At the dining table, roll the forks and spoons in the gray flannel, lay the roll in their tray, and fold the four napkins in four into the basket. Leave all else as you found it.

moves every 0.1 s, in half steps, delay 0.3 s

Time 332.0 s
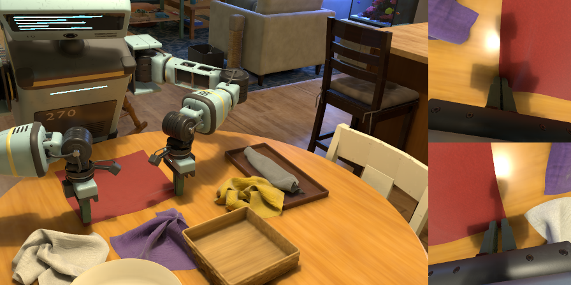C528 R424682472500600500550500414016e347630463 L482685508500600500449501586001e521622574

hold
R499502502
hold
hold
R500500500
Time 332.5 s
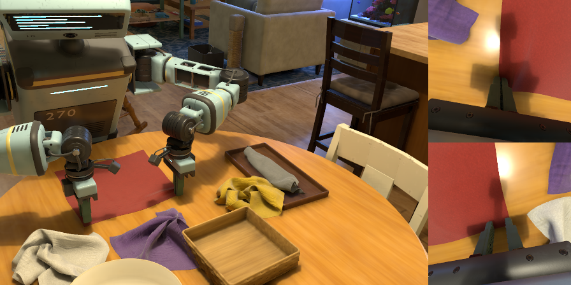C528 R423682474500600500550500414022e347629462 L482685508500600500449501586001e521622574

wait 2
R502506499
R505514497
R505516497
R505512497
hold
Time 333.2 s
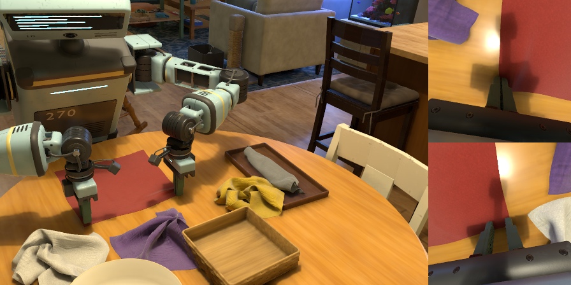C528 R423683474500600500550500414022e347629462 L482685508500600500449501586001e521622574

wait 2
R500508500500500500495
hold
R501508498500500500495
R501508498500500500495
hold
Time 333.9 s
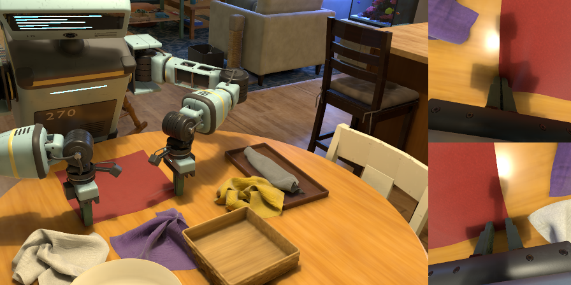C528 R424684473500600500550500414022e347630463 L482685508500600499449501586001e521622574

R501508498500500500496
hold
R500508500500500500497
hold
R500508500500500500497
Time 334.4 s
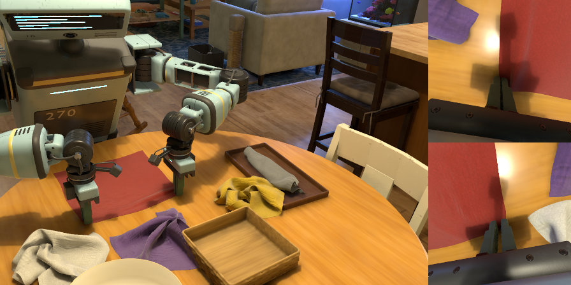C528 R424684473500600500551500414008e347630463 L482685508500600499449501586001e521622574

hold
hold
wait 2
R501494498 L502494499
R503480497 L504480493
R508464494498500499500 L508464486
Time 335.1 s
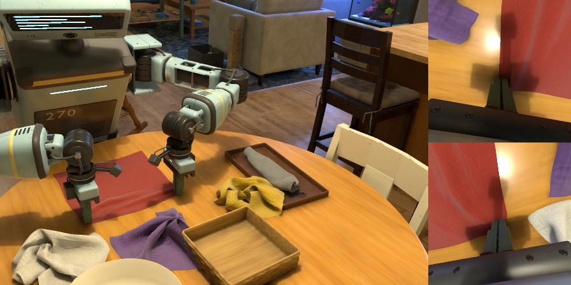C528 R424684473500600500551500414001e347630463 L482685508500600499449501586001e521622574

R509456490497500497500 L510454480496502499500
R511454482493500496500 L513452477493500496500
R513456477493500496500 L516456471493500496500
R516458473493500496500 L517460468493500496500
R514460471493500496500 L518460466493500496500e493476488
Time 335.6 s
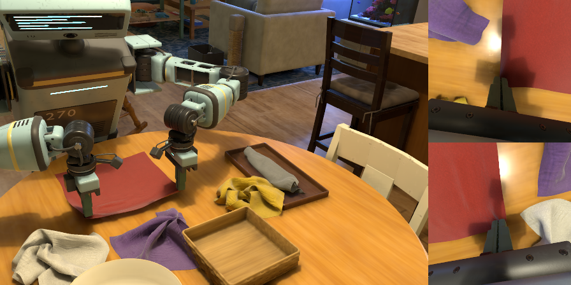C528 R426677472501600499551498414001e348627462 L484677505501600498450502586001e520620573

R517460469493500496500e508472500 L520462466493500496500e493476488
R517462469493500496500e512472501 L520462464493500496500
R519466468491500495500e514478502 L520466464493500496500
R520470466493500496500e510482503 L521468462493500496500
R517474469493500496500 L520474466493500496500
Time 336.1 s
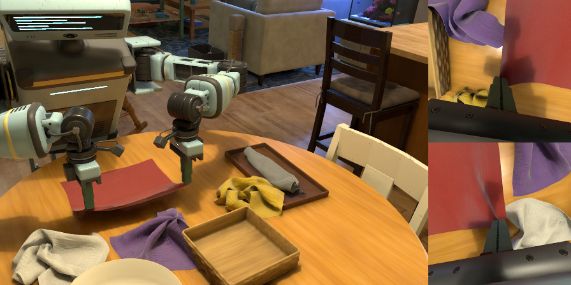C528 R430666464505600492550490414001e350621462 L489666496505600492450510586001e519614571

R516478473495500496500 L516478471493500496500
R512484480497500497500 L512486479
R508488486496500499500 L509488484
R505494491 L505494491498500499500
hold
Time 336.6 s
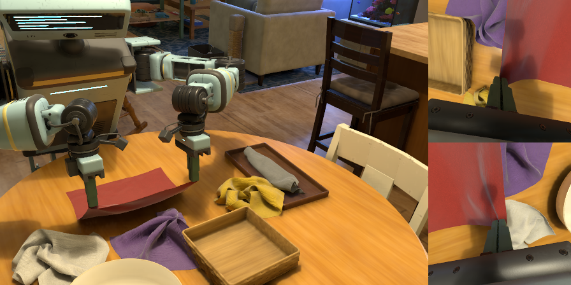C528 R435659456508599486550484415001e353616463 L494659487508599486450516585001e517610567

hold
hold
hold
R493498509 L495494511
R486494519 L487488525
R482490528 L480484536
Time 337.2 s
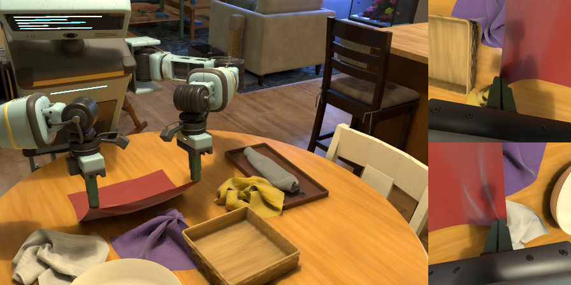C528 R436657455509598485550483415001e354615463 L495657486508598485450517585001e516610566

R480490534 L475486543
R477492537 L474488547
R475496539 L474490549
R474498540 L472494548e512490524
R474502540498500499500 L472498548e509490526
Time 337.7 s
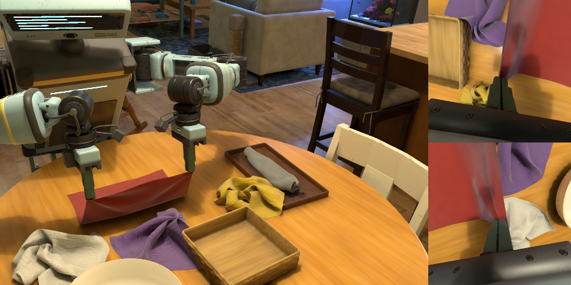C528 R431655461509598485550482415001e351615463 L490654494508598485450518585001e518609570

R474506540497500497500 L474504549
R474512540497500497500e476498497 L474510549
R475516539495500496500e480498498 L474514547
R474518540495500496500e484508498 L472516546
R474522540494500498500e490510499 L475520545
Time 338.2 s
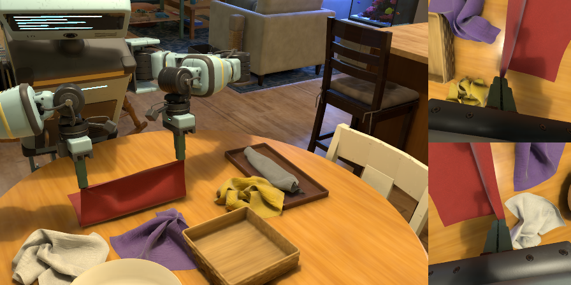C528 R424656472510598483550480415001e346615462 L483654507508598484450518585001e521608578

R475522537494500498500 L475522545
R480524536495500496500 L475526543502500499500
R480532534 L476532541
R481532530496500499500 L479534538504500501500
R484534529496500499500 L481538536503500503500
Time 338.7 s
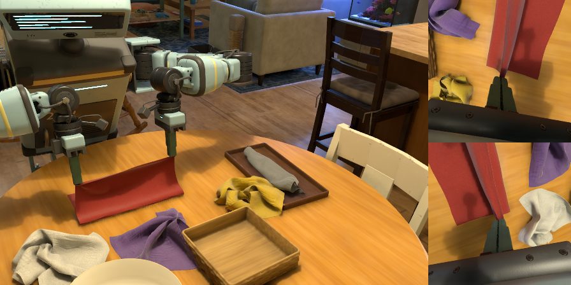C528 R418661482513597478549474417001e341616461 L475659519508598485450517585001e523609583

R484536529497500497500 L482542534
R484538527497500497500 L483542531502500501500
R485538525496500499500 L484542529504500501500
R487538525496500499500 L484544529
R488534521496500499500 L487540523501500502500e499514502
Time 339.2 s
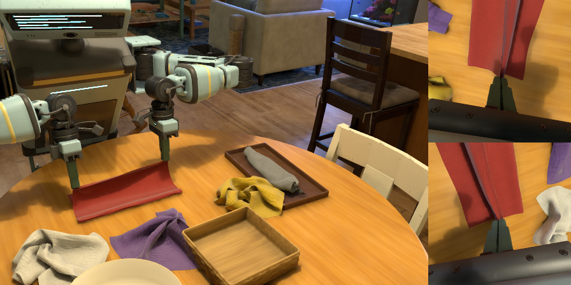C528 R413670490516595474548470418001e340622461 L470669529507599487450515585001e524614586

R489528516496500499500e506516502 L491532518501500502500
R492522512e501508498 L492524514502500501500
R495516509499500498500 L493520510
R496510505 L496512505
hold
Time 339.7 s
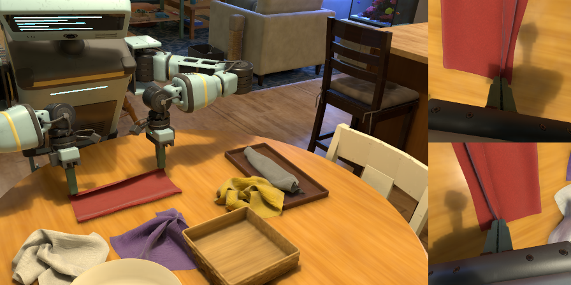C528 R410679496517594471548466419001e341628462 L466679535506599489450513586001e525619586

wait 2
R498502499500502500523 L502500501502500501513
R498502501 L501502502
R497502503 L499502504502500501500
R497502503 L499502504503500503500
L499502504
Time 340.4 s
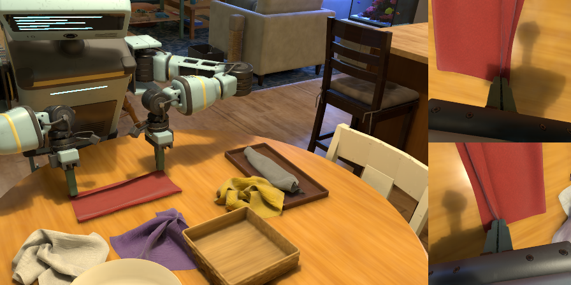C528 R409681497518594471547466419007e341629462 L465681536506599490450512586007e525620586

R498500501 L499502504502500501500
R498500501 L499502504502500501500
hold
hold
hold
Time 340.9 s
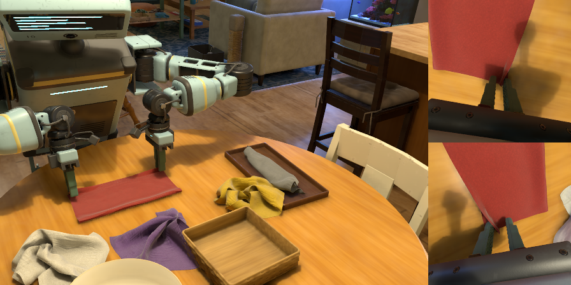C528 R408681498517594471547466419024e341629462 L465681537505600492450510586014e525620587

R496502507505500504500 L499502504504500501500
R492502514509498507500 L496504507505500504500
R491502518512498508500 L493504510509500505500
R488500520516500509500 L492502514511500505500
R486502521518502509500 L491502516510500507500
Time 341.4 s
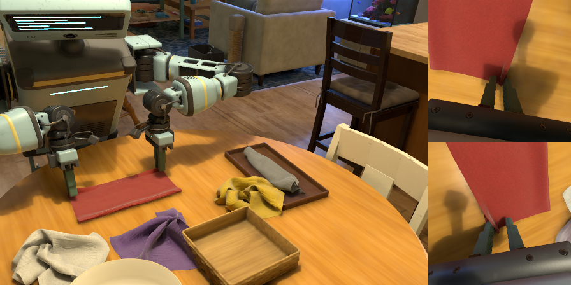C528 R408681499516595473548469418024e341629462 L465682538504600494450507586014e525621587

R488502521516500509500 L491500516509500507500
R491500518514500508500 L492500514507500504500
R491500516510500507500 L492500512507500504500
R492502512509500507500 L493500510
R495502509507500504500 L496498507504500501500
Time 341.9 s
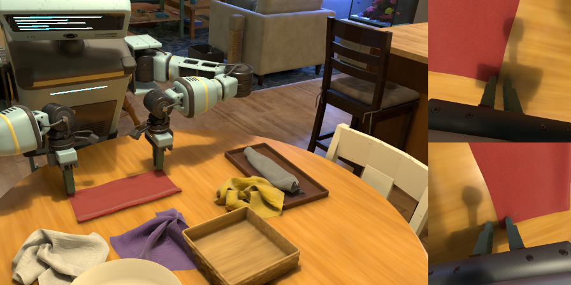C528 R405682503509598485550483415024e340630462 L463682541498600502450498586014e525621587

hold
R499500502
hold
hold
R501480498502506501503 L502482486498508499512
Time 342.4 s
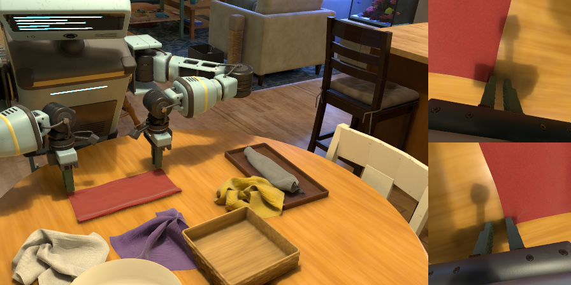C528 R403682506505600492550491414024e340631462 L462682543497600506450493586014e525622586

R501464498504516501500 L504464472494516498500
R501468496504524499500 L505462460494524498500
R501480496502530499500 L502472455496530499500
R501488496502534499500 L501478451498532499500
R503492497502534499500e504490501 L501482451499534502500
R503494497502532499500 L503484451499534502500
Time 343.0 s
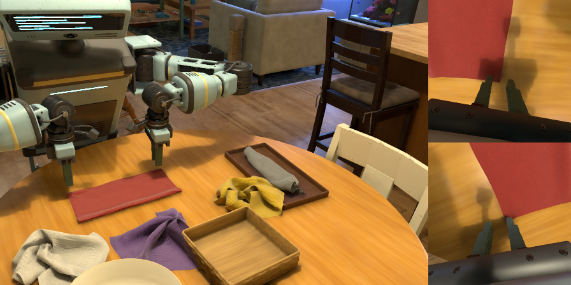C528 R403676506504600494538493408027e340629462 L462676537498600503462496592026e524619584

R503494497501532498500 L501488452500534500500
R503496497502534499500 L498490454500534500500e488490470
R505496497502534499500 L498492454498534501500e485488471
R505496497502534499500 L497494453498532501500e484496468
R505498497502534499500 L494496455500532500500e483498466
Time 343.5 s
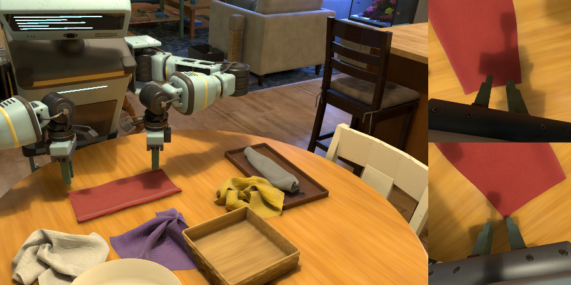C528 R404674505503600494508494400027e341627462 L463671524498600504492496600026e521617575

R503500497501534498500 L490496454500534500500
R503500497501532498500 L488498455499534502500
R503502497502532499500 L484502454499534502500
R505500495502534499500 L483500450498534501500
R505502495501534498500 L478502446498534501500
